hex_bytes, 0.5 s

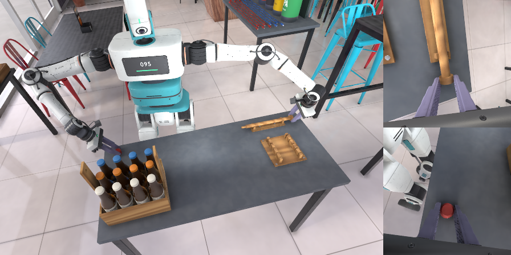R -465 915 714, 50 86 10, 19 0 -98, 30. L 514 905 894, -7 94 34, -20 -35 92, 31. Base. Camera 936, -5 73 68, 100 7 0

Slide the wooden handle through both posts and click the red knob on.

8F590D5BD7988E699DD679C37EE54C85C7EC7FFFFD800800800
